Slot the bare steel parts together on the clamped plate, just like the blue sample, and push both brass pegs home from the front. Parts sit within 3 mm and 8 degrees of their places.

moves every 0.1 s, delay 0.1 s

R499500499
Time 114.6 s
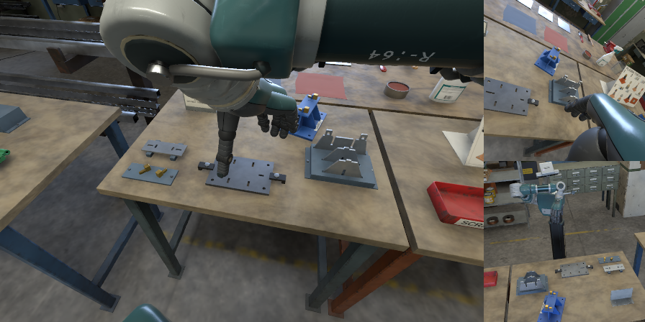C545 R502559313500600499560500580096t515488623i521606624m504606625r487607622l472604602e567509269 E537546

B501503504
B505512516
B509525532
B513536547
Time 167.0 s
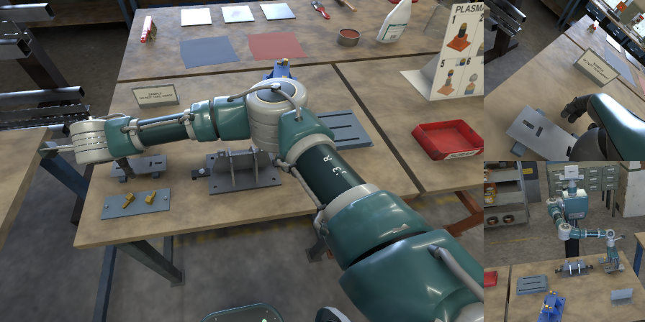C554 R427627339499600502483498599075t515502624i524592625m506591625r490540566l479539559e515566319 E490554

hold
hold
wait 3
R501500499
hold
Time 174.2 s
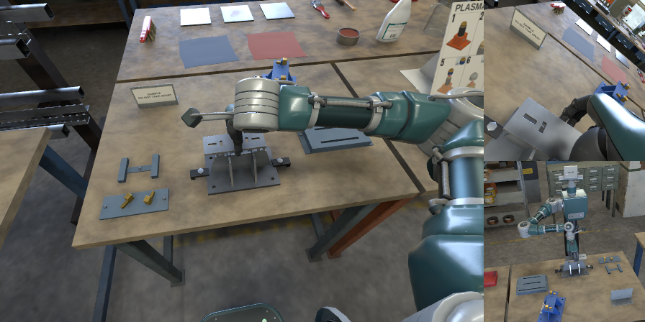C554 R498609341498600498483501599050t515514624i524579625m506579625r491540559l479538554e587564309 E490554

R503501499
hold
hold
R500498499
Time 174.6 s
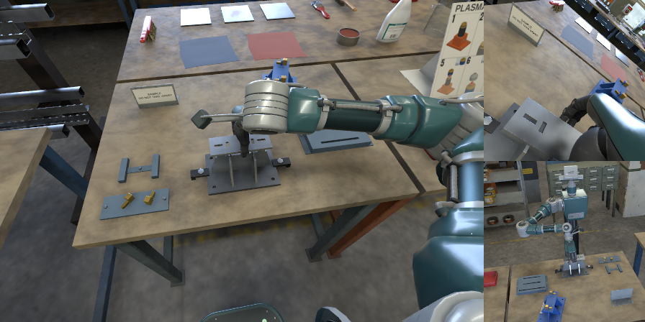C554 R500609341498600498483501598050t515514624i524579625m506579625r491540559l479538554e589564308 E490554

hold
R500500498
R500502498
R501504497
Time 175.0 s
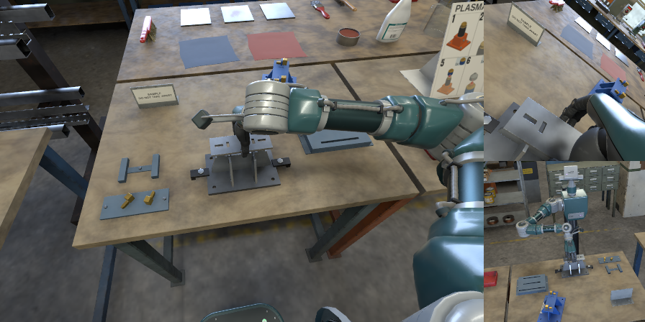C554 R500610341498600498483501599050t515514624i524579625m506579625r491540559l479538554e589564308 E490554

R501504497
R500504498500501500500
R499503499
R499504499
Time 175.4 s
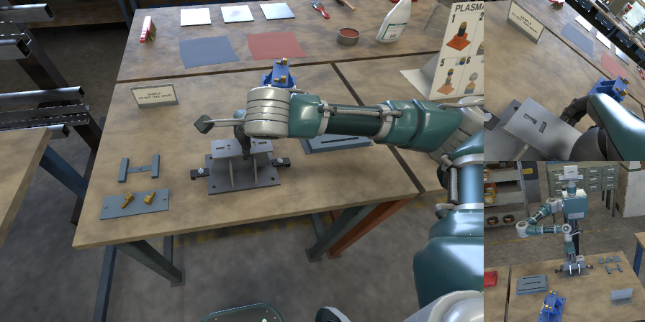C554 R501613340498600498484501599050t515514624i524579625m506579625r491540559l479538554e589565307 E490554

R499506499
R500508498
R500509498
R500507499
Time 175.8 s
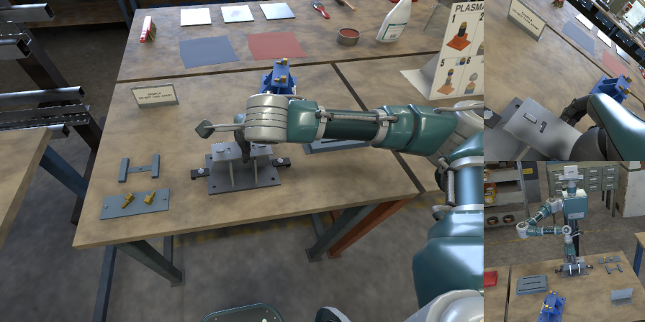C554 R501616340498600498484501599050t515514624i524579625m507579625r491540559l479538554e589567307 E490554

R500506499
R500504499
R500502499
hold
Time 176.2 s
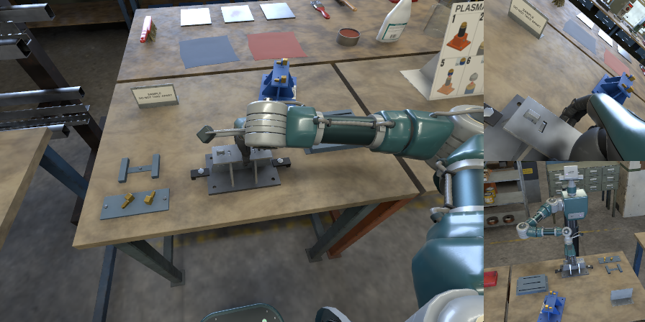C554 R501618340498600498484501599050t516514624i524579625m507579625r491540559l479538554e589569307 E490554

hold
Rt501520497i499490499m500490498
R500498499t500507500i500497500m500497500
R500493499t500499500i500501500m500501500
R499487498500499500500t500499500i500501500m500501500
R494479496501497500500t500499500i500502500m500502500
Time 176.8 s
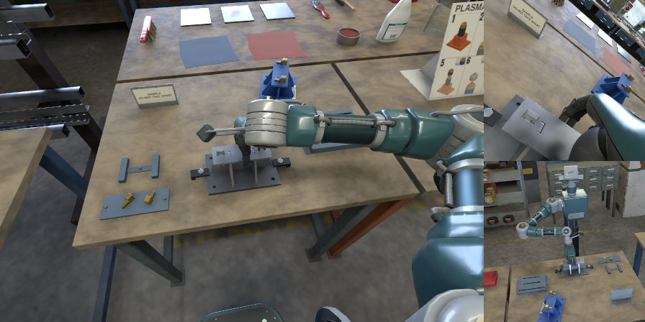C554 R501616340498600498483501599054t516512625i524581625m507581625r491540559l479538554e590568307 E490554

R487475493501493500500t500497500i500502500m500502500e494487506
R473478487500486500500t500492500i500508500m500508500r500500502l500500503e489488510
R461483482500479500500t500489500i500511500m500511500e481493513
R450490477501472500500i500508500m499508500r499501504e473496516
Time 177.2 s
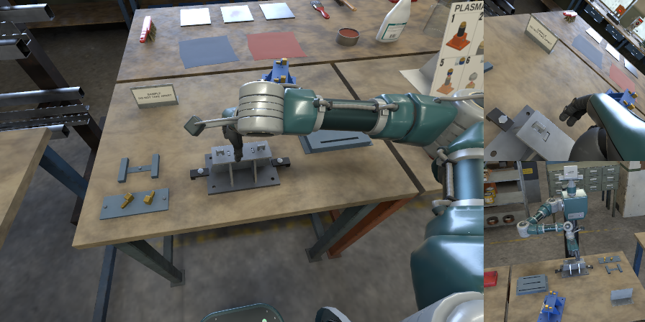C554 R490607336498600498464501593069t516505625i524589625m507589625r491540560l479538556e584563311 E490554

R443496474501468500500t500496500r499500504
R442503473501468500500r500500504l500500501
R442510473501468500500r500500502l500500501
R444517473501468500500r500500502
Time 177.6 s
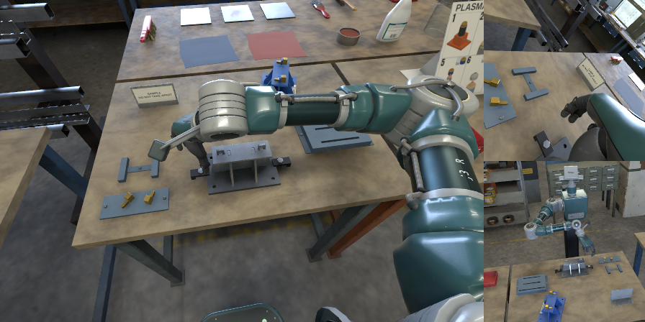C554 R463608323500600499421500561076t515501625i524592625m506592625r490540565l479538558e568564319 E490554

R445522474501469500500l500501501e461510510
R450523476501472500500
R457520480501476501500l500501501
R470515485501483501500
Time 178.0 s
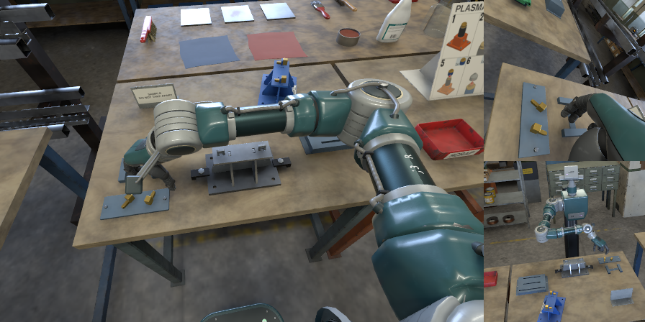C554 R445617315500600500404500529076t515501625i524592625m506592625r490540566l479539559e551568322 E490554

R482509491500490501500l500500501
R492504496500496500500
R497501498500499500500
hold
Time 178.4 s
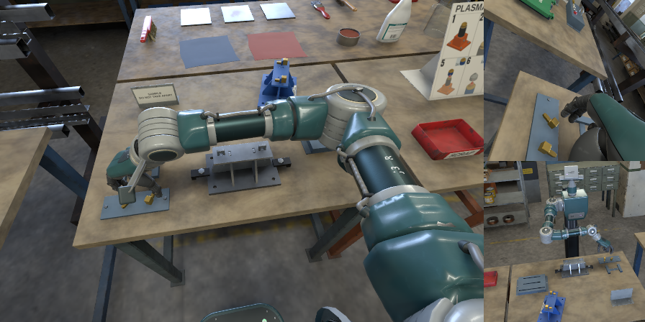C554 R441619312500600500402500520076t515501625i524592625m506592625r490540566l478539559e546570322 E490554

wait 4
R499501499
hold
hold
hold
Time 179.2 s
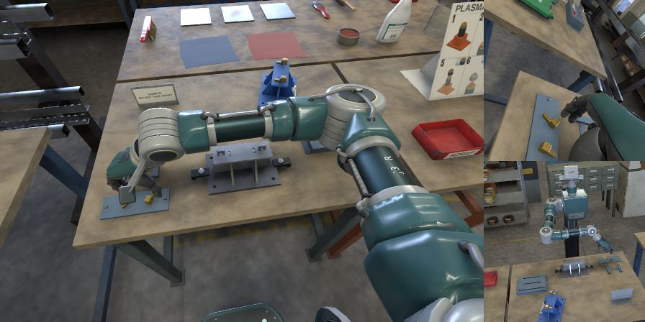C554 R440619313500600500402500520076t515501625i524592625m506592625r490540566l478539559e547570322 E490554

Ri499501500m500499500
Rt499497500i497504500m499487497
Rt500492500i495509500m499465482
Rt500489499i493511499m500458463
Rt500491498i494508498m501470455
hold
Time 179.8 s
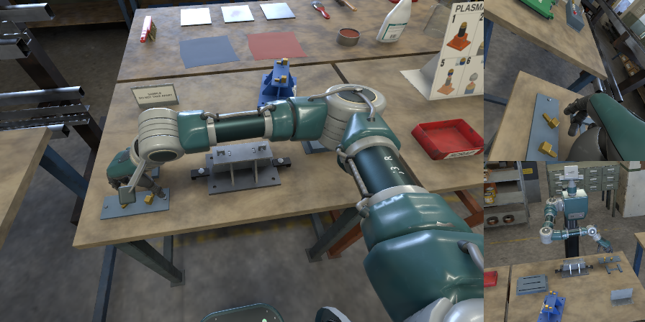C554 R440619313500600500402500520071t515490624i516604624m505547588r490540566l478539559e547570322 E490554

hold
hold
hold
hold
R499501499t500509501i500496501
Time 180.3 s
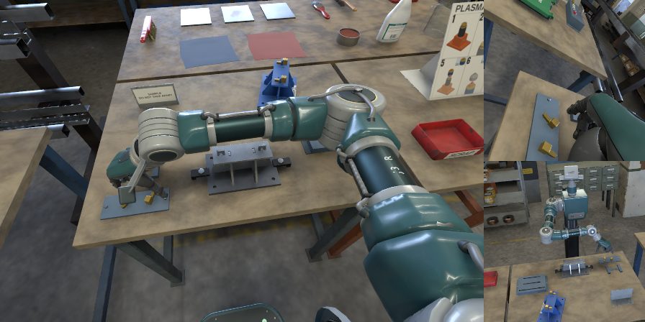C554 R440619313500600500402500520071t515488623i515605624m506544575r490540566l478539559e547570322 E490554

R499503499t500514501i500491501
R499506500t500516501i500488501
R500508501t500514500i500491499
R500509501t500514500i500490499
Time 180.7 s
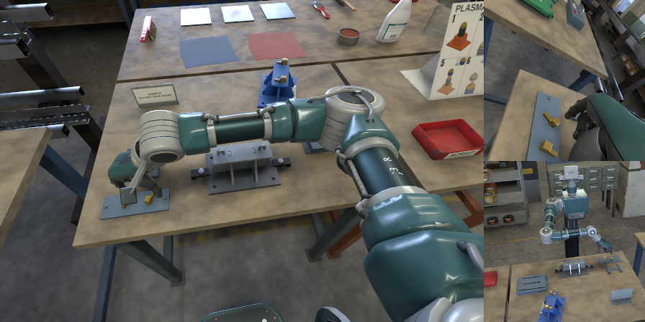C554 R441622313500600500402500520047t515506624i515591626m506544575r490540566l478539559e547571322 E490554

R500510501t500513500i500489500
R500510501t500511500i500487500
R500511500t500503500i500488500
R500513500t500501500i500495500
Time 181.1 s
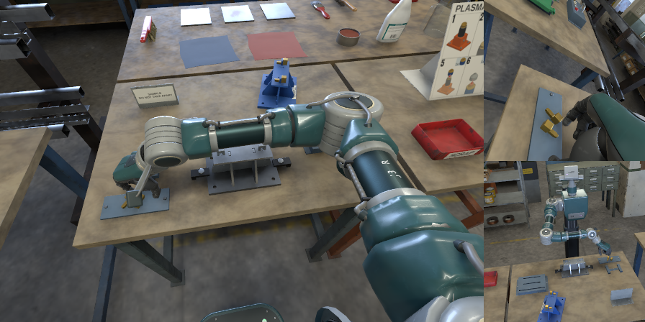C554 R441626314500600500402500520026t515519624i515576625m506544575r490540566l478539559e547574321 E490554

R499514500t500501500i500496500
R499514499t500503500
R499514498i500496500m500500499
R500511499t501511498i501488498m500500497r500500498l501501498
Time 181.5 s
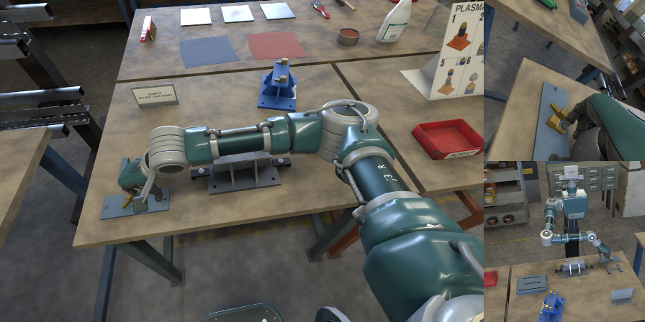C554 R441633314500600500402500520021t515521624i515571625m506544574r490540566l478539559e547578320 E490554

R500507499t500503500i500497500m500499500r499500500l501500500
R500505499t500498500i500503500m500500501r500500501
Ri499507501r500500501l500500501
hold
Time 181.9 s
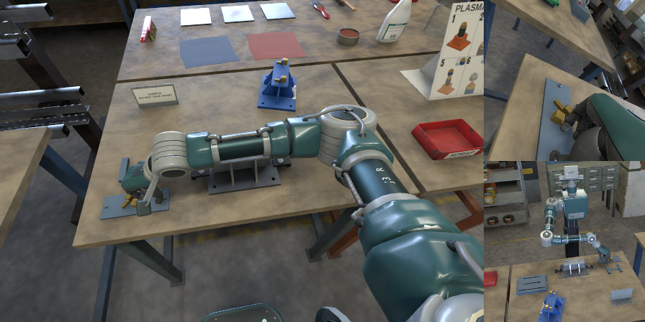C554 R441634314500600500402500520020t515522624i516571625m506544574r490540566l479539559e547579320 E490554

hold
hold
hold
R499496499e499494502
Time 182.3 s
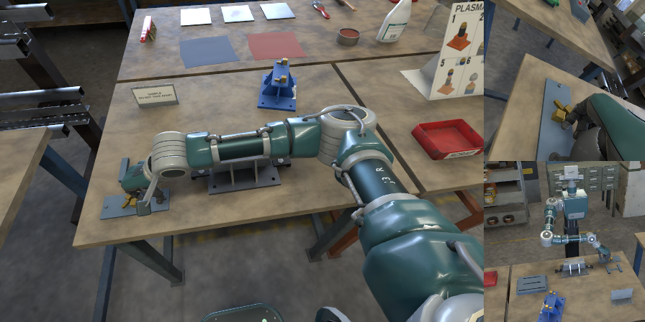C554 R441634314500600500402500520022t515521624i515573625m506544574r490540566l479539559e547579320 E490554

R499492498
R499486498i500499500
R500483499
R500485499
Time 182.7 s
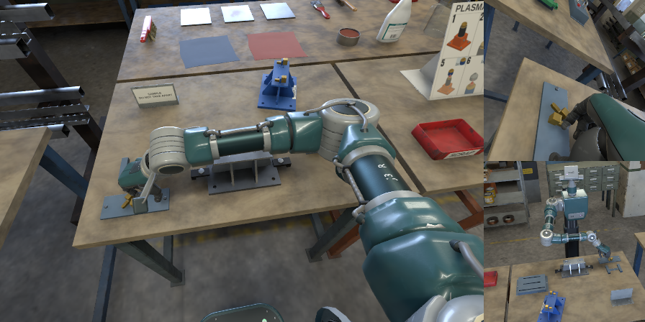C554 R441628314500600500402500520022t515521624i515572625m506544574r490540566l479539559e547575321 E490554

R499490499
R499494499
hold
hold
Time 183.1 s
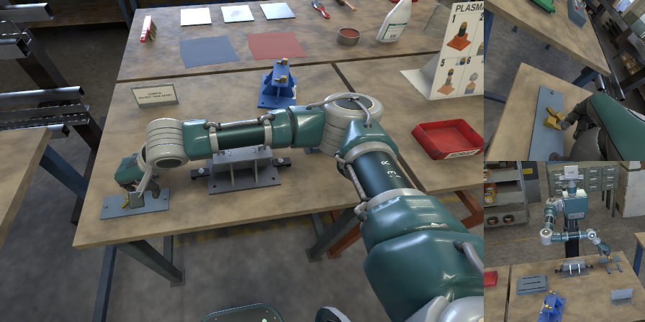C554 R441626314500600500402500520022t515521624i515572625m506544574r490540566l479539559e547573321 E490554

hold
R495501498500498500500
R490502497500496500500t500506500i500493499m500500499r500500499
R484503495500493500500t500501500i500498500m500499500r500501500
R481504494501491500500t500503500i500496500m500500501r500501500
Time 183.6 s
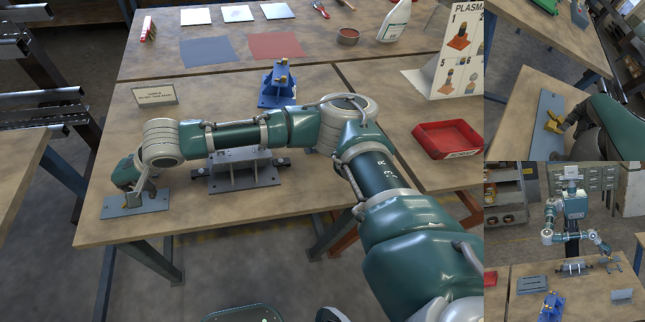C554 R436627313500600500401500512017t515524624i515569625m506543574r490541566l479539559e544574321 E490554

R483507495501492500500t501512497i502488497m500500498r500500498l500500498
R488510496500494500500t500502500i500497500m500501500r500499500l501500500
R494512497t500497501i499505501m500500501l500500501
R497513498500499500500r500500501
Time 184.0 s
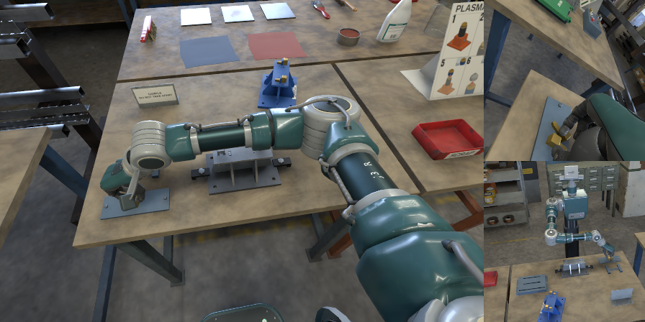C554 R432630312500600500400500505010t515528624i516562624m506544574r490540566l479539559e538575321 E490554

R500514499
R501515499i499510502
R501515499i499512503
Ri499514503
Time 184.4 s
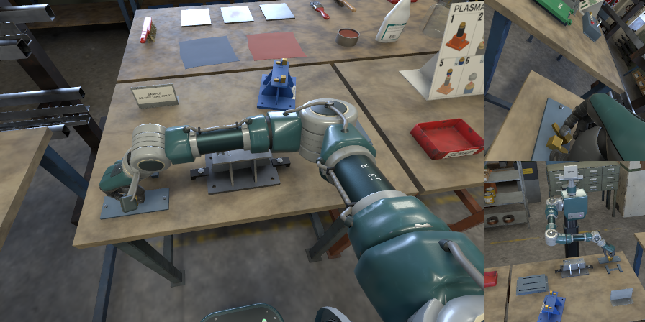C553 R430631312497600501400497504013t515525624i516561623m506543574r490540566l478539560e537577321 E490554

R502515499i499516504
Ri499517504
Rt500503500i499511504
R502512499t500505499i499506502m500500499
R502509499t500513497i500497500m500500497r500500498l501500498
R502504498t502519494i502489497r500500497l501500497
